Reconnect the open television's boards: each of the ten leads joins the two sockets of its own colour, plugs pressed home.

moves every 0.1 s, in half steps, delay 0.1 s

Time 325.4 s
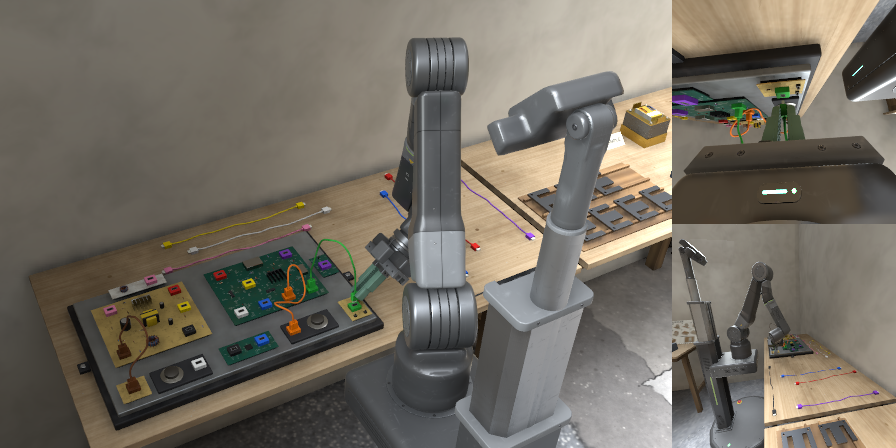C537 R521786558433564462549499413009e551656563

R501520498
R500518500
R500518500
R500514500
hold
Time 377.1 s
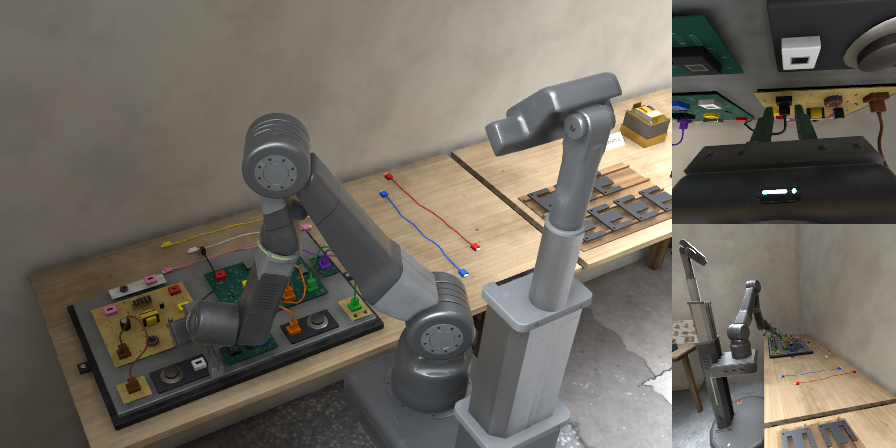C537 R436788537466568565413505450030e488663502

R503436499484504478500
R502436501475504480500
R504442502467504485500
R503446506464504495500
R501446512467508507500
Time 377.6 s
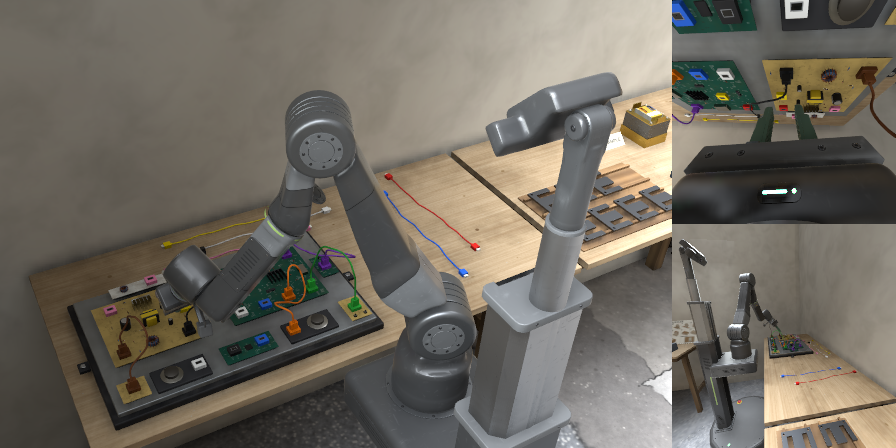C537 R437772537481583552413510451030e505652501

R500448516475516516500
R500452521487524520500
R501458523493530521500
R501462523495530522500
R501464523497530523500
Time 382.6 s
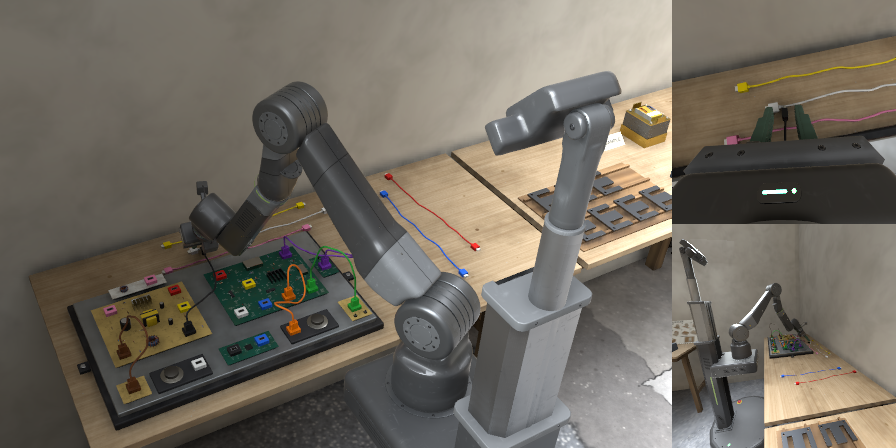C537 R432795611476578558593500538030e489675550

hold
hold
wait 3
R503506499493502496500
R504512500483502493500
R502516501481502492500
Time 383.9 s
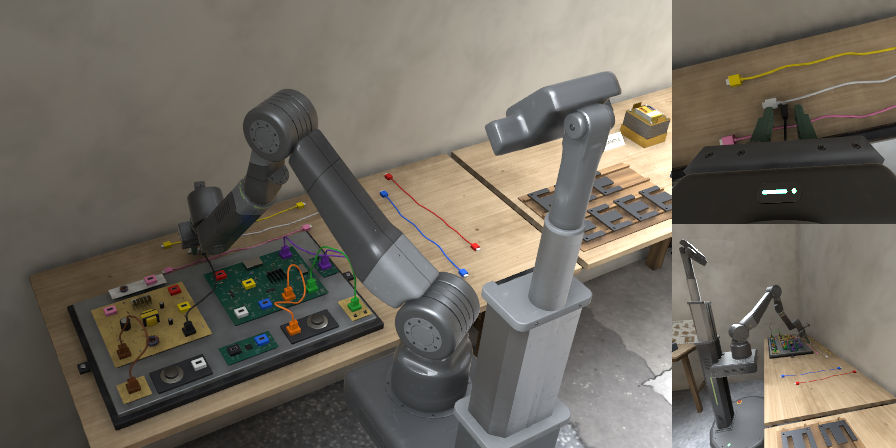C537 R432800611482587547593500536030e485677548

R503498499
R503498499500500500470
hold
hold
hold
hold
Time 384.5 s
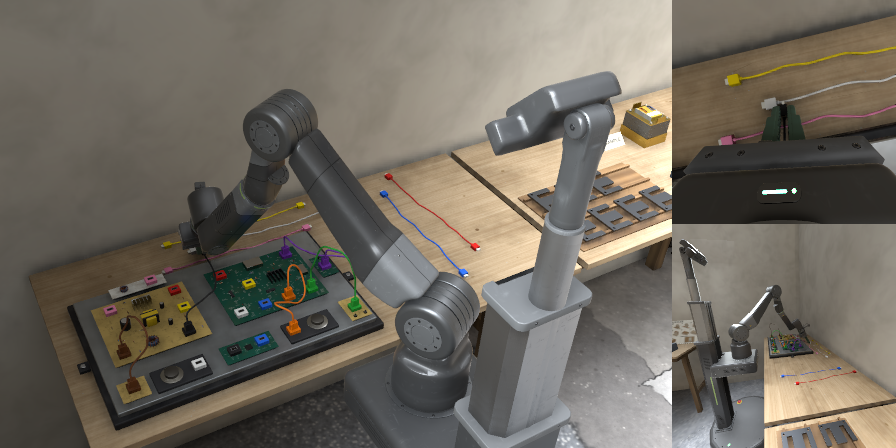C537 R432800611482587547593500536009e485678548

hold
hold
R503500499
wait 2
R503482495501500498500
R506462489502498496500
R510440478505490491500
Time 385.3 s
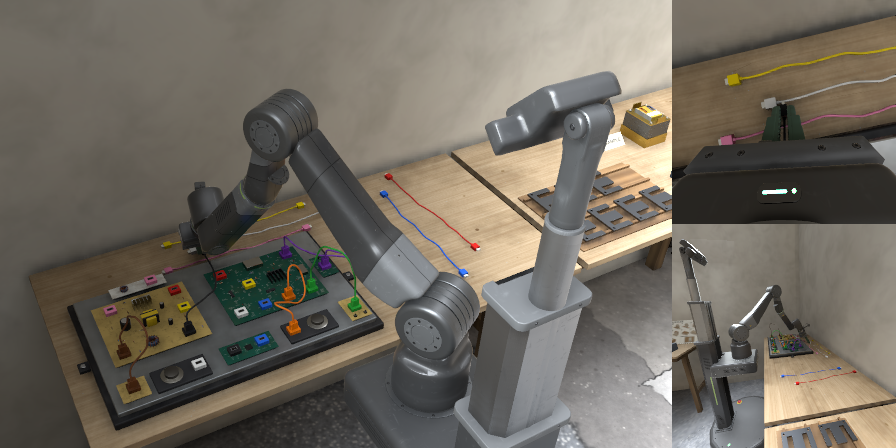C537 R432799611482587547593499536009e486677547

R514428465507484483500
R517426450506480476500
R521430443506476472500
R523438440503474472500
R525446436502474471500
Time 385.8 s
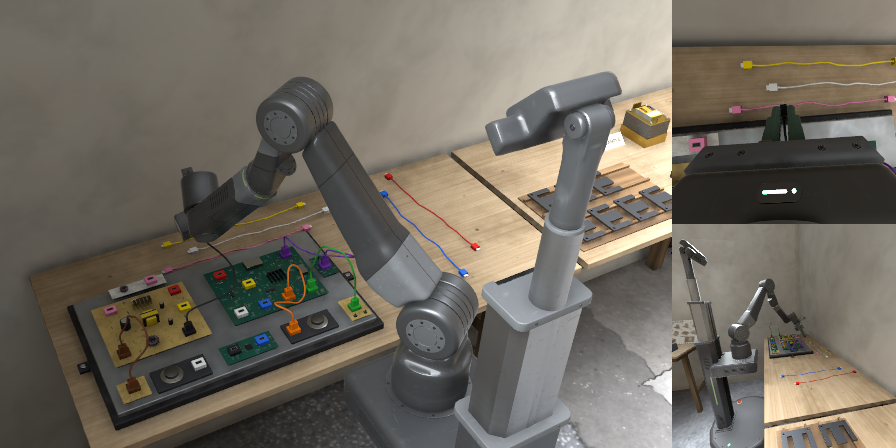C537 R436781601489586549585482550009e493665535

R527454433501474473500
R525458432499474472500
R525464432497474471500
R525470432494474472500
R526476434494474474500
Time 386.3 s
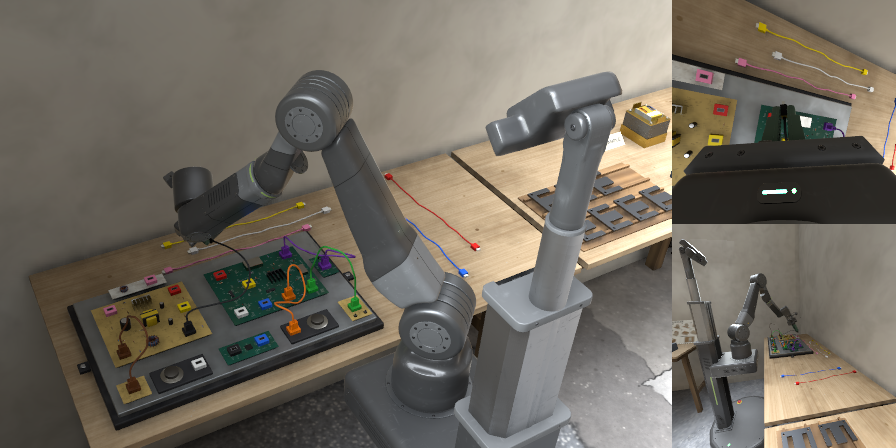C537 R442769582500588548562462569009e501656522

R526480434494474474500
R525486436494476474500
R525488436492476473500
R524492438490474472500
R523494440490474472500
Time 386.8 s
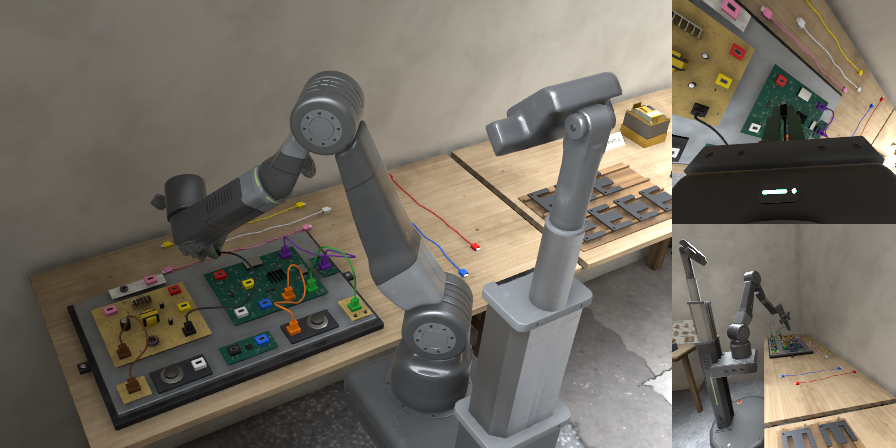C537 R448764564511589544532455583009e506652514

R522496442492476473500
R522500442491476475500
R521502443489476474500
R522504446487476473500
R521506448487476473500
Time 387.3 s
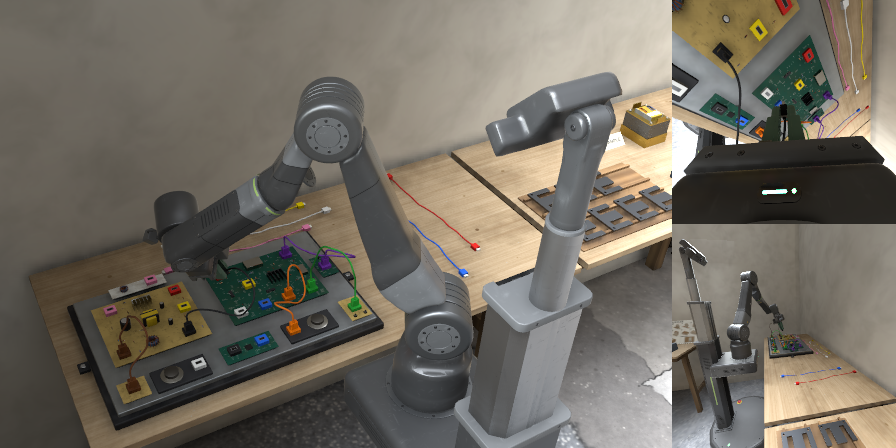C537 R454764548524588540500458591009e506651507

R521508448487476473500
R520512450488478471500
R518518453488480471500
R516524457488480471500
R516528461489482469500
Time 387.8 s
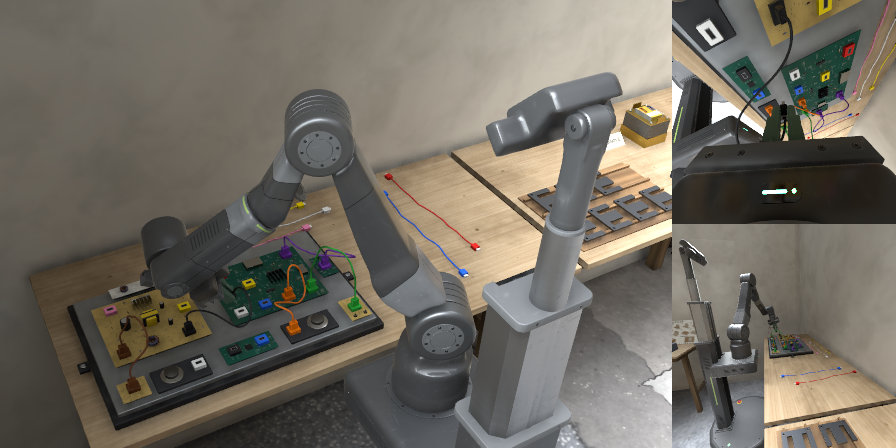C537 R459767534539584537470473592009e502654501

R513532466487484468500
R510538473486488470500
R508542484490492476500
R506540492493494483500
R505530496495498488500
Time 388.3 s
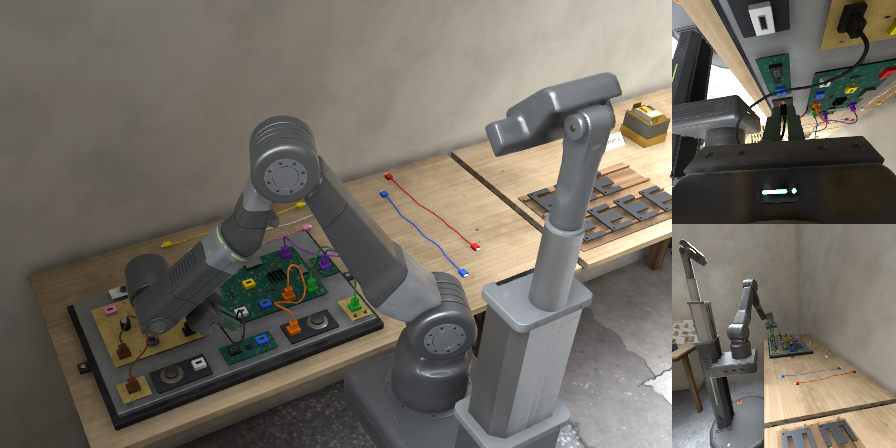C537 R462777526556575535453493588009e489663497

R502520496497500494500
R503510499
hold
hold
hold
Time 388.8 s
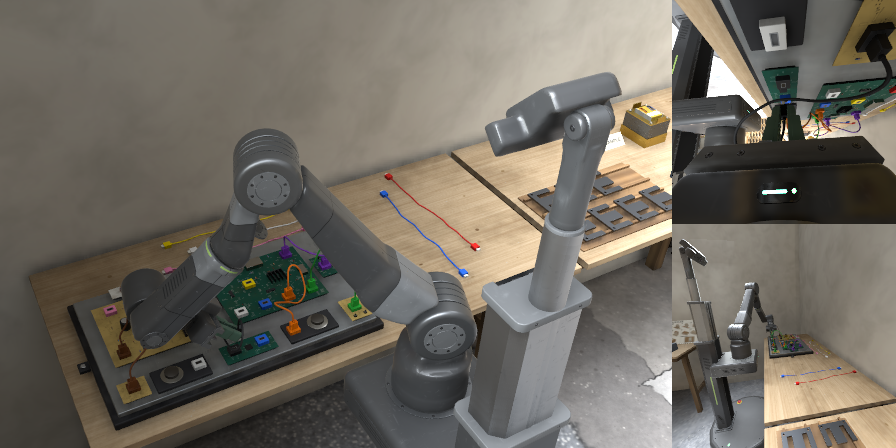C537 R462782525560573534452499588009e484667496

R492508498500498500500
R484518496498498499500
R488524498498498499500
R496526500
R500522500
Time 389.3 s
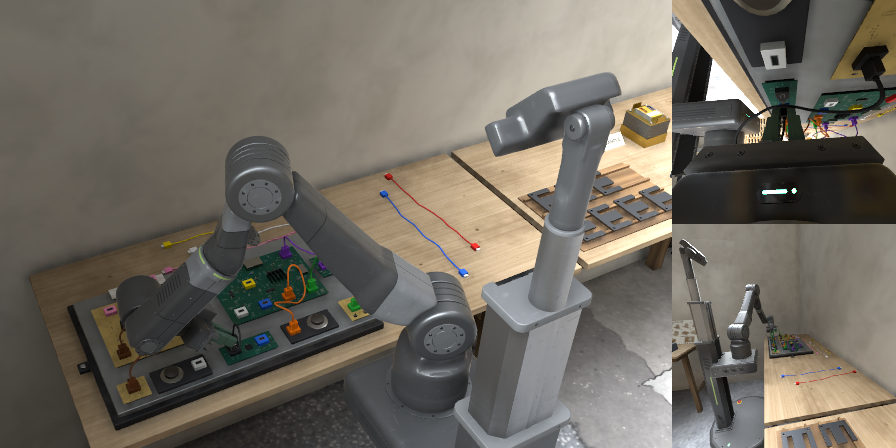C537 R460786524560573534451500587009e481670496

R503520499
R502518501
R502520501
hold
hold
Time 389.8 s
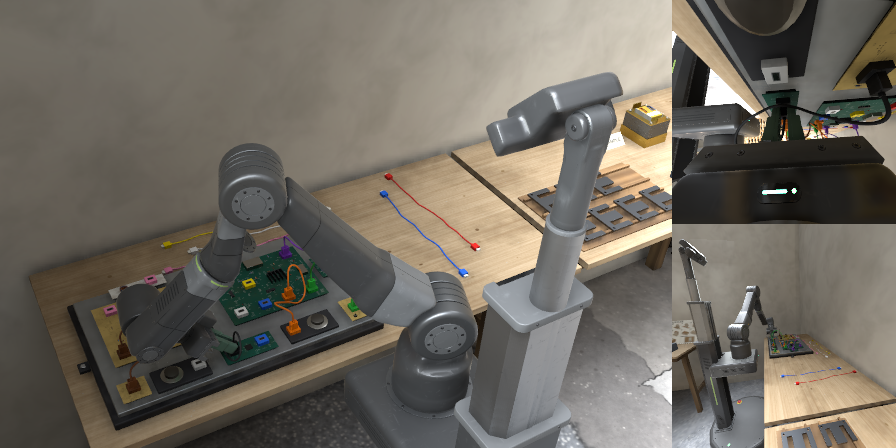C537 R460789524560572535451499587009e478673495

R502506501
R502498501
hold
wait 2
R502498501500500500521
hold
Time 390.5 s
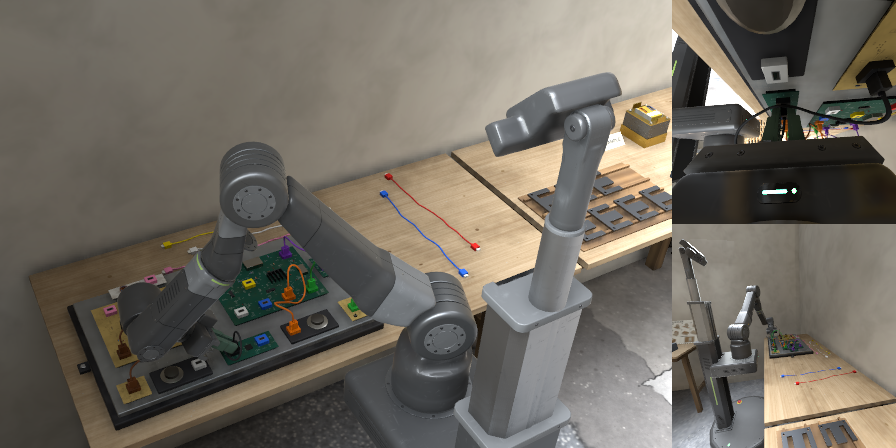C537 R460789524560573534451500587009e478672495

R500496500
hold
hold
R502498501
hold
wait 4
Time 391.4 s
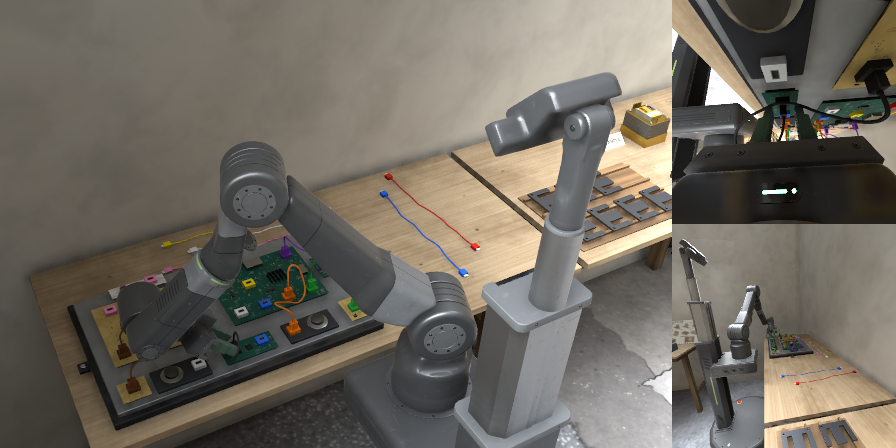C537 R460789524560573534451500587030e479672496

hold
R500494500499500502500
R490478493496500507500
R480458487492500514500
R474442484488500523500
R473434483483500527500
R476428485481500531500
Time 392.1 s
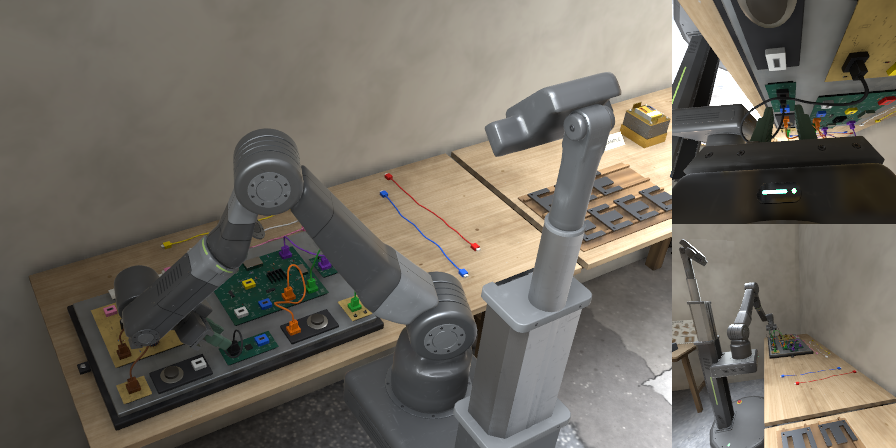C537 R455781522552580530451499587030e486665496

R480422487483500532500
R486410492486500526500
R489400494490500519500
R494396503490500515500
R497400514488500514500
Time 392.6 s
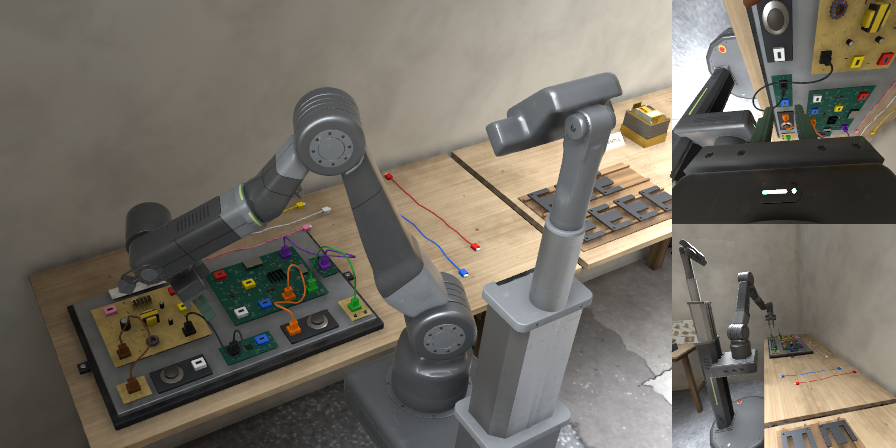C537 R450758519529594517451499587030e508650500

R494418537483504518500
R489440560479506523500
R482460581476508524500
R477474594478510524500
R475486602480510525500
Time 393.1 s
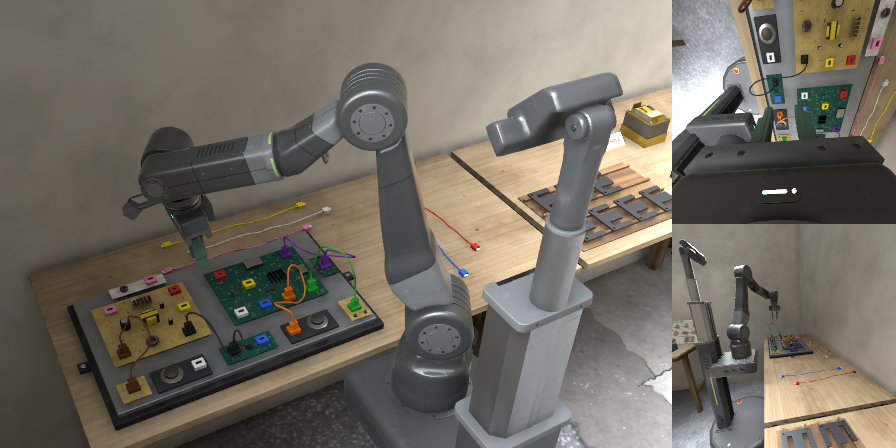C537 R447738531512599500454506588030e522645508

R477496603481508526500
R476504605484506526500
R477508603487504525500
R478518601490504524500
R479526600490504524500
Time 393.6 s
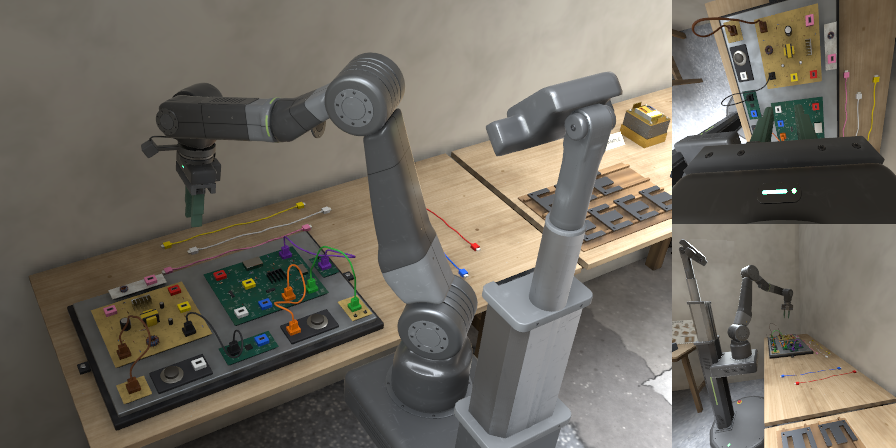C537 R440738559488598483458511590030e519647521

R478536597490502524500
R480546593492500523500
R481556587495500522500
R482562581495500522500
R483570575495498522500
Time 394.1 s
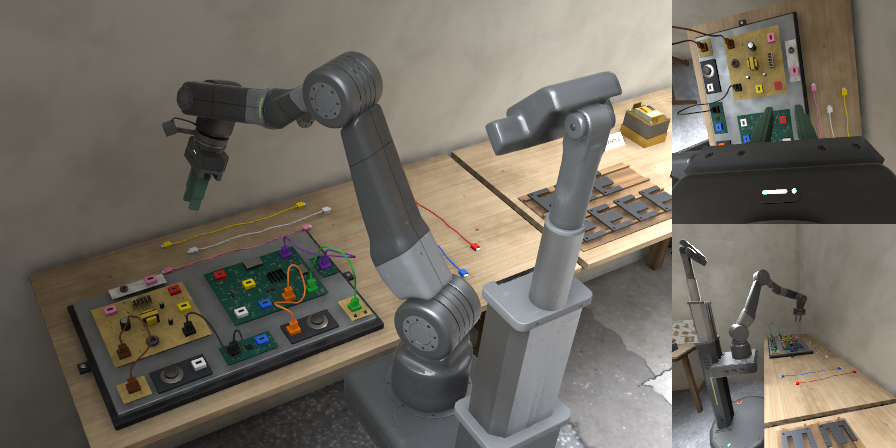C537 R433749586467591474457510590030e510655539

R486576569496498520500
R487582563496498520500
R488584557496498520500
R489590551499500520500
R491592543500500518500
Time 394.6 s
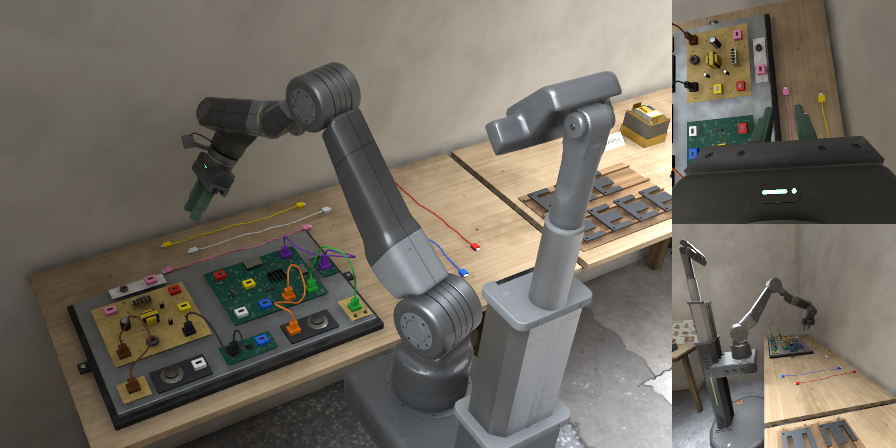C537 R428771605451581469453505588030e503670559

R494586533500500516500
R497578523501500512500
R498558512501500507500
R500540504
R502518501
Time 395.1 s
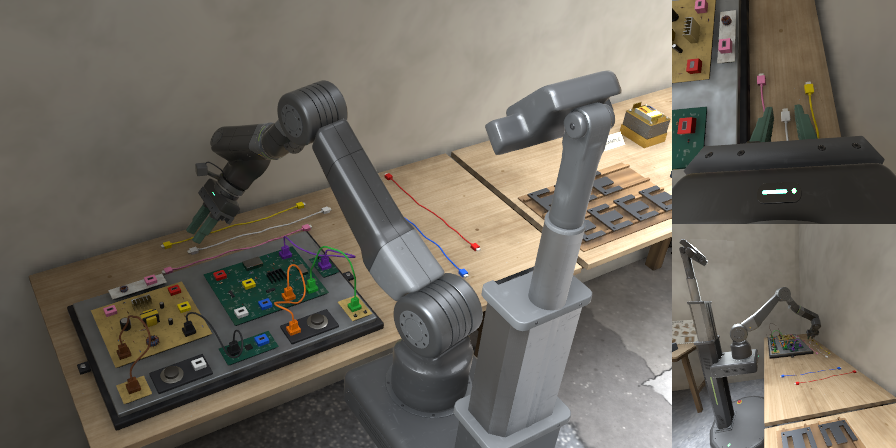C537 R426793613441574468453500588030e498686572

hold
hold
R504510497
R504522497
R502526496
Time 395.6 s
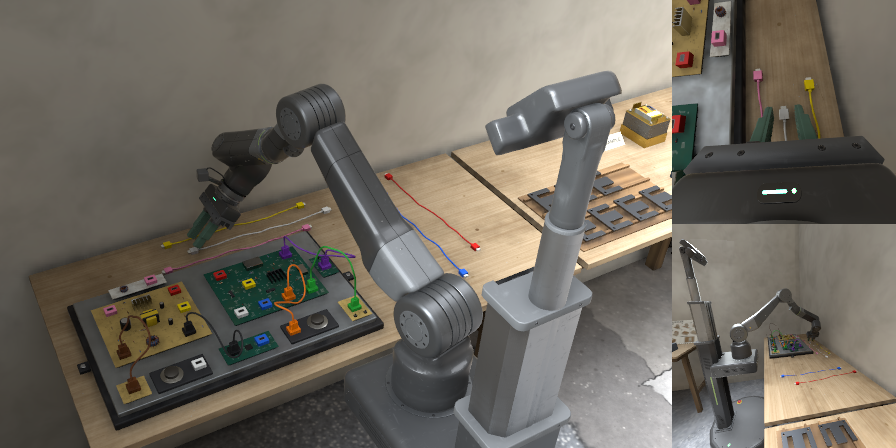C537 R426796613441574469453500588030e497688573

R501520498
R501512498
R503502499
hold
R503498499500500500470
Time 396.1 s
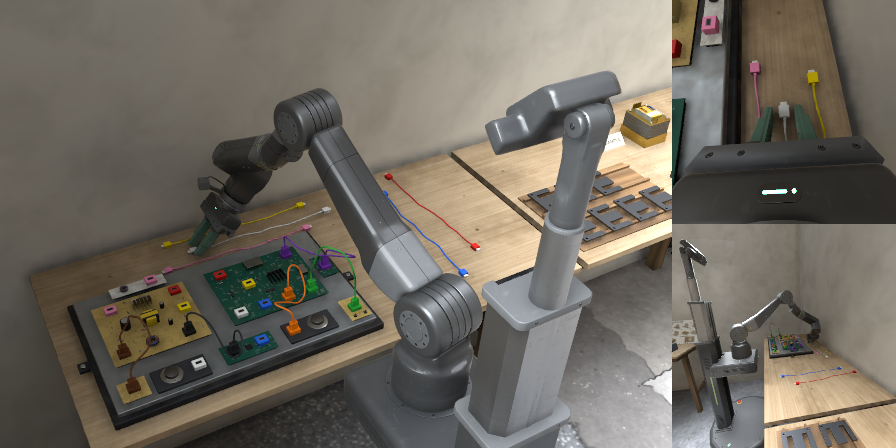C537 R427801613441574469453500588030e496690575

hold
hold
hold
hold
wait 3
R501480498500498500500
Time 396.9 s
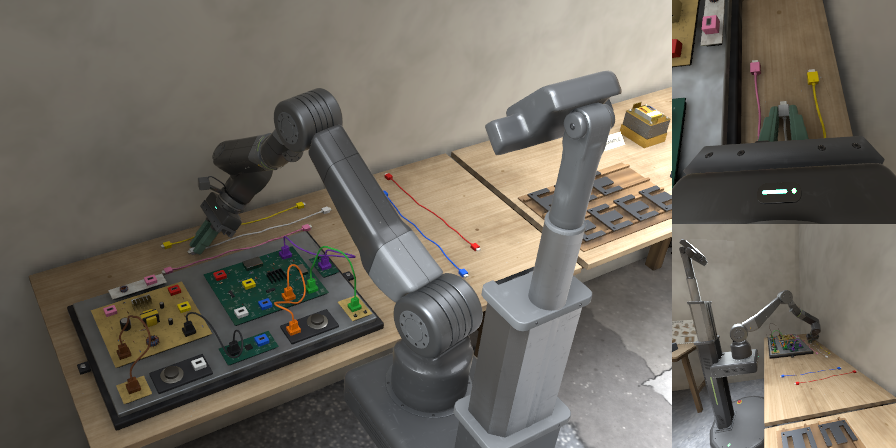C537 R427801613441574469453500588015e496690575

R501460498504494500500
R503446499512488499500
R505442498519480499500
R505438498523476499500
R504438500526474498500
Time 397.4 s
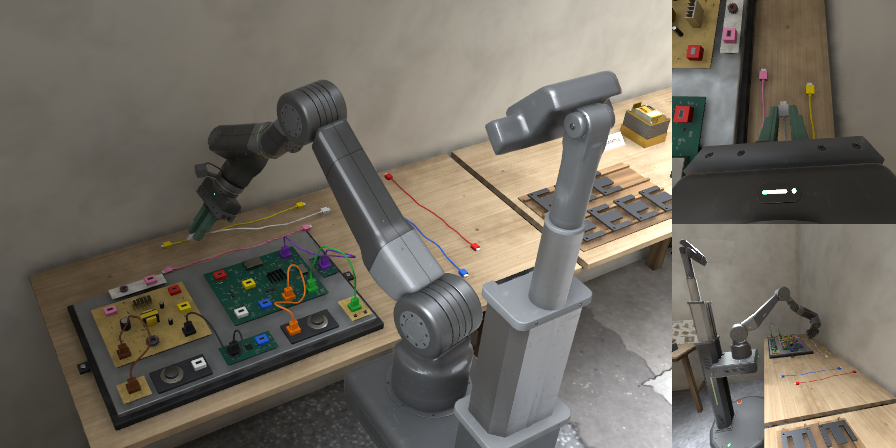C537 R427789613445578470443491582015e498684571

R505438498526472498500
R505440498526472498500
R507440499527472496500
R508438498527472496500
R510436498527474496500
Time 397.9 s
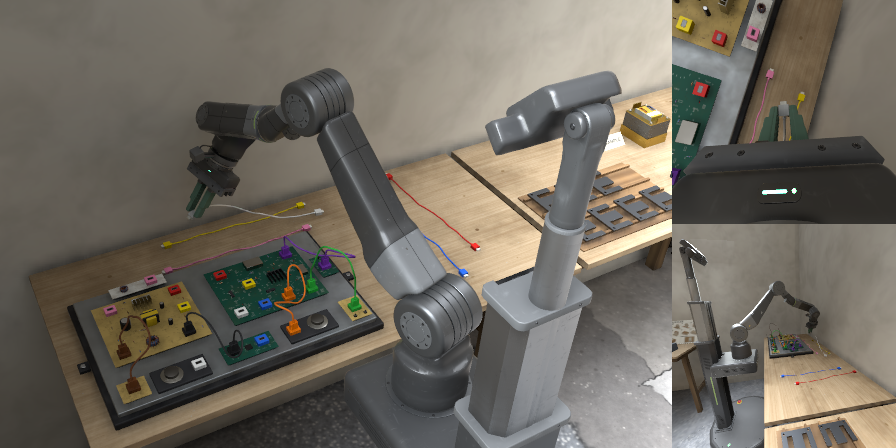C537 R428773613454586477424475560015e501674562

R510438498525474495500
R510438498526472494500
R512436499526472494500
R513436498526474494500
R513436498526474494500
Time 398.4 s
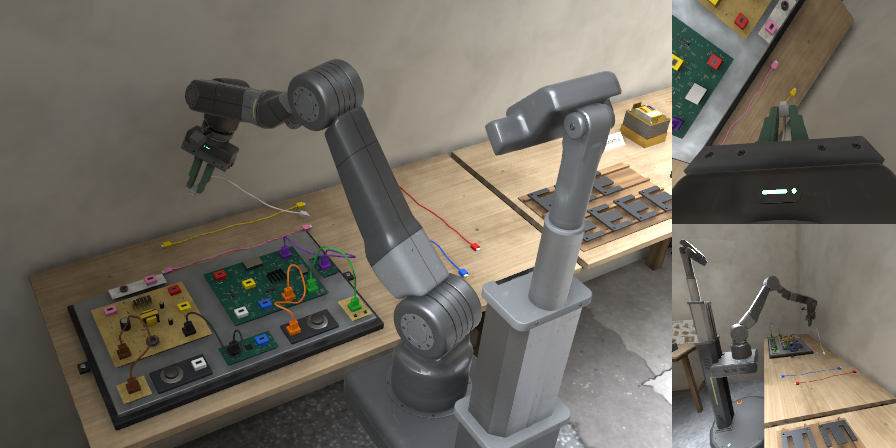C537 R431756613463592489410468531015e504665552

R514436499526474494500
R516434500527474492500
R519434499527474492500
R522434498525474491500
R527436496526476489500
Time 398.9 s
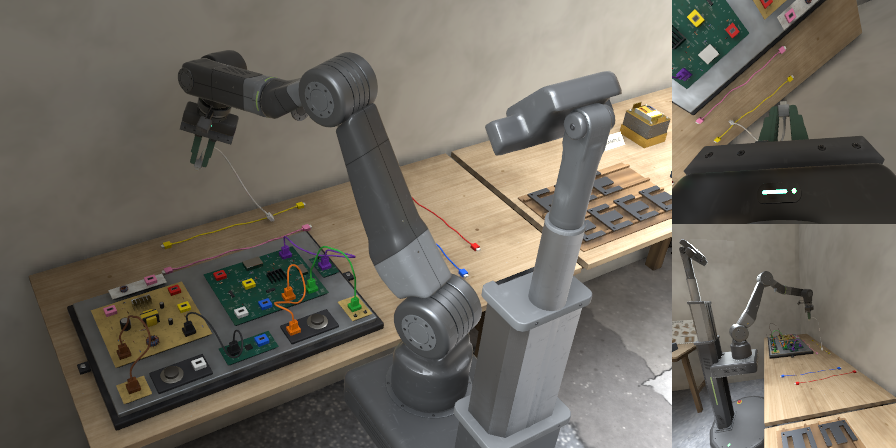C537 R435739613471596505404471499015e510657543

R531436496525476486500
R544442494525476484500
R552456492522478480500
R556482484519482476500
R555510477517486473500
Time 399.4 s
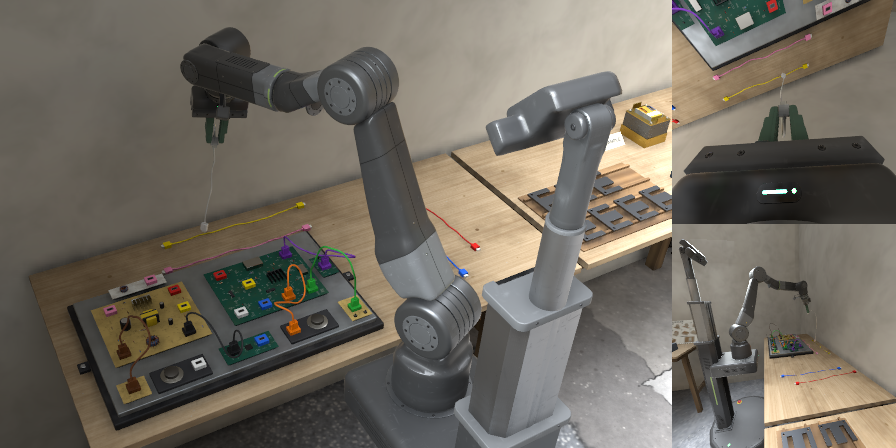C537 R446724611483596521404489473015e517650534

R544532469520498472500
R532544461523508474500
R521546452527510478500
R518544446532508483500
R517542439534502487500
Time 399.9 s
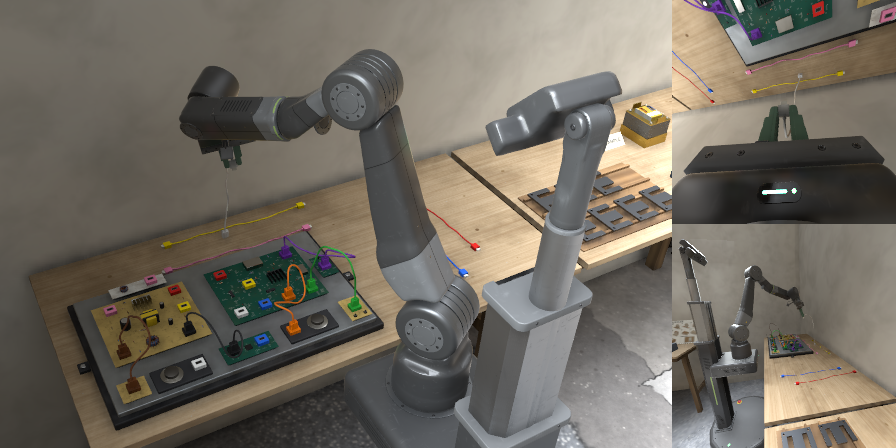C537 R455734601506591541405518476015e519648526

R514538435536496492500
R513536430536490496500
R512536427533486502500
R511536424529480509500
R512536422525476513500
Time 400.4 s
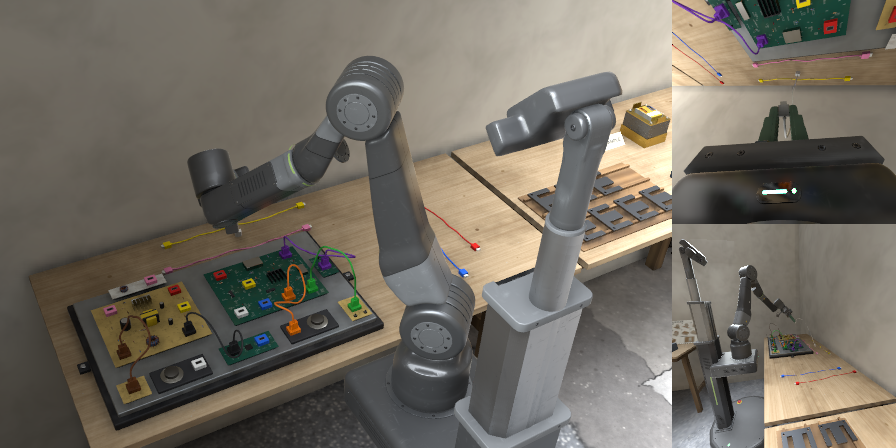C537 R458745582505572569407529476015e520646516

R513540421517474518500
R511544420511474522500
R511554420500474525500
R510566422491476525500
R509580437482484522500
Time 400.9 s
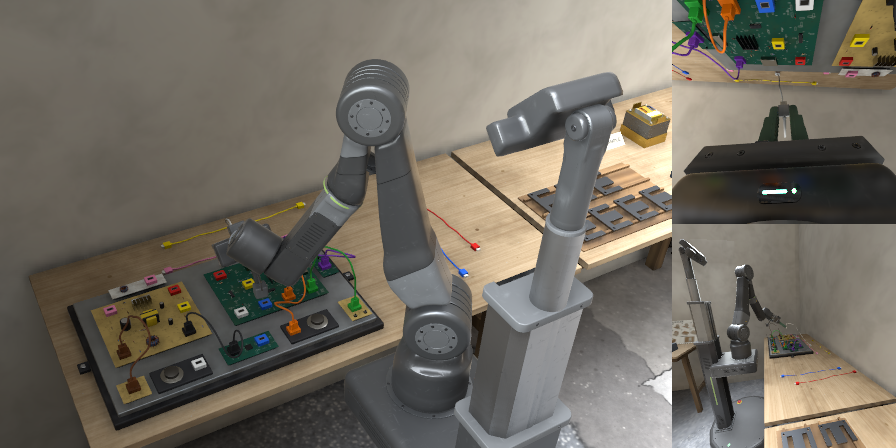C537 R461758560474562574411515457015e522645510

R506588458477492517500
R504582480484498509500
R501568494491500504500
R500546500
R501528503
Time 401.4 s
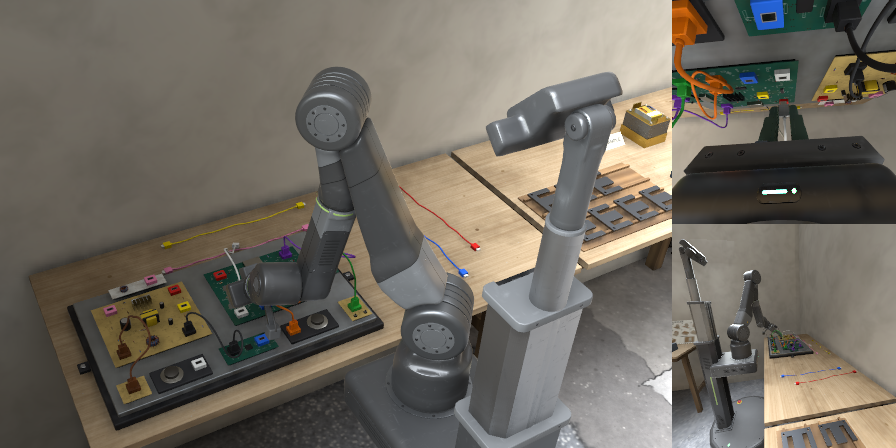C537 R462779551464567564413500451015e508651516

R501512503
hold
R502498501
hold
hold
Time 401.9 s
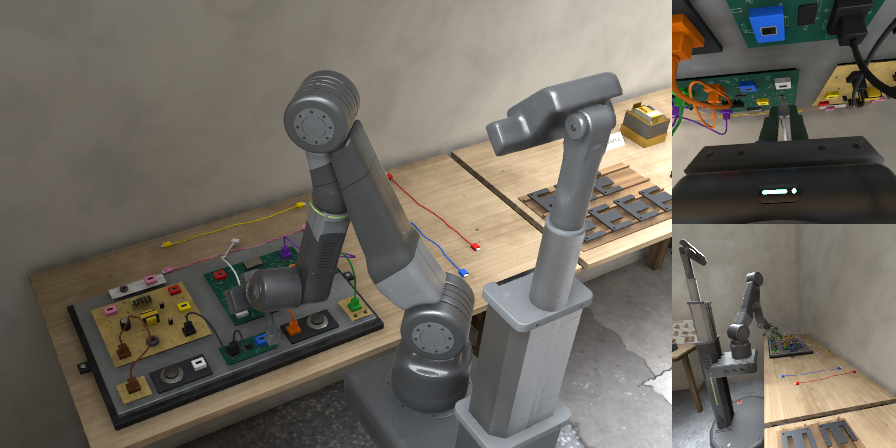C537 R462781551464567564413500451015e504654518

hold
R502500501
hold
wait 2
R500512500502500501500
R499524497
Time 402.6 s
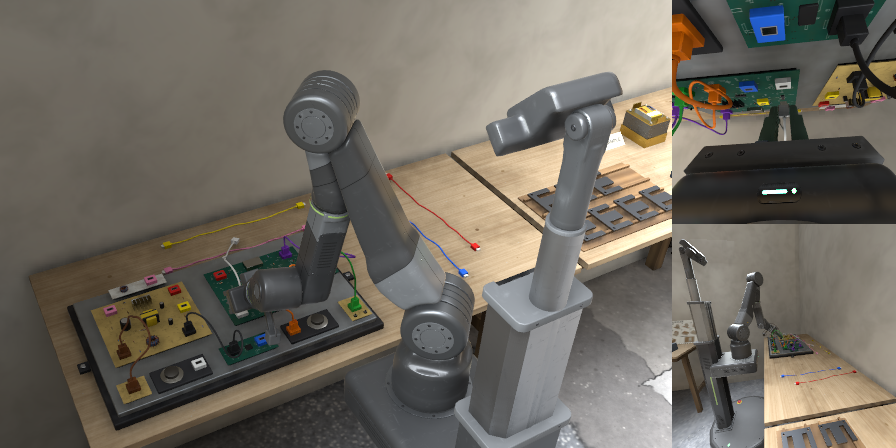C537 R462781551464567564413500451015e503654518

R499528497502500501500
R501526498
R502522501
R502518501
R502518501
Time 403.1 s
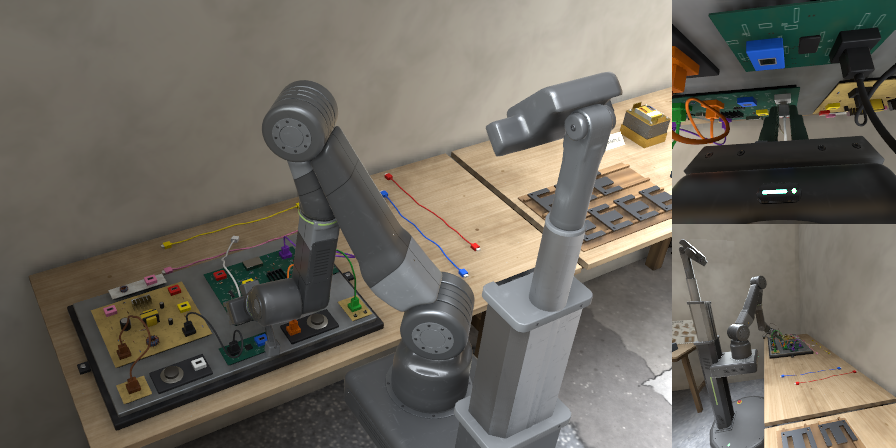C537 R461788551463566565413500451015e495660521

R501524503
hold
hold
R502506501
R502500501
